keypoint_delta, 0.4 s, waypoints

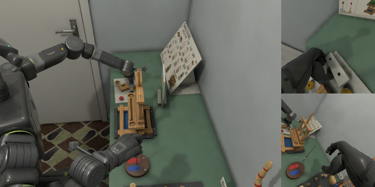R -36 711 437, 28 91 32, 60 -42 68, 46, tips 15 16 124, 24 77 125, 6 77 125, -10 40 66, -21 39 59. L -65 1020 1145, 0 100 1, -1 1 -100, 11, tips 17 -28 106, 18 -65 108, 6 -43 74, -10 -41 66, -21 -39 60. Base. Camera 1021, 0 71 71, 100 0 0

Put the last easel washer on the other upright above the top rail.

R500500500502498503497502496t500500500i500500500m500500500r500500500l500500500 L500501500499500506499500492t500495500i500504500m500500500r500500499l500500500 B500500500
